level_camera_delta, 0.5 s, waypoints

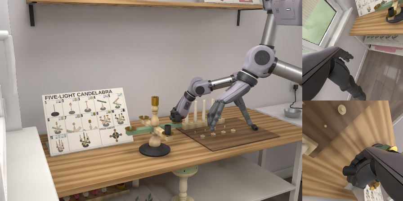R 119 492 1543, -69 46 57, 1 78 -62, 18, tips 15 31 123, 22 66 126, 5 62 124, -12 43 55, -28 40 51. L 253 315 889, 14 97 -18, 98 -16 -11, 96, tips 15 12 123, 26 -105 124, 5 -106 125, -16 -106 122, -40 -102 103. Base. Camera 618, 0 26 97, 100 0 0

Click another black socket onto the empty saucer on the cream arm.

R377442446425516521485t507536482i498474490m500485493r500499501l500500500 L500500500500500500500 B500500500
